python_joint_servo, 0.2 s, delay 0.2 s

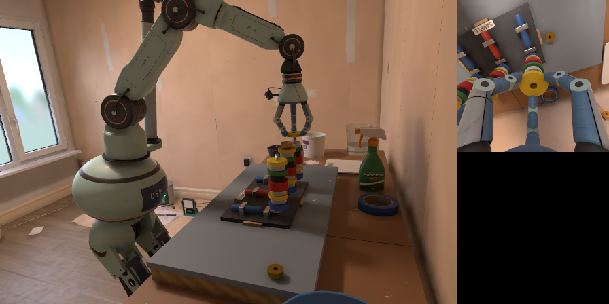R joints -12 27 83 -2 61 -27, 530 117 1005, 0 0 -100, 77 64 0, 43, tips 0 -29 146, 26 15 146, -26 15 146. Torso joints 263. Base. Camera 713 -818 1196, -39 88 -25, 92 38 -8
arm.servo_j([-0.216, 0.478, 1.450, -0.033, 1.068, -0.468])
arm.gripper.move(0.043)
arm.move_thumb(0.000, -0.029, 0.146)
arm.move_index(0.026, 0.015, 0.146)
arm.move_middle(-0.026, 0.015, 0.146)
torso.move(0.263)
base.move(0.000, 0.000, 0.000)

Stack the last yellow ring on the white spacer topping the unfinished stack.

arm.servo_j([-0.215, 0.499, 1.472, -0.034, 1.024, -0.468])
arm.gripper.move(0.028)
arm.move_thumb(0.000, -0.027, 0.145)
arm.move_index(0.022, 0.012, 0.145)
arm.move_middle(-0.022, 0.013, 0.145)
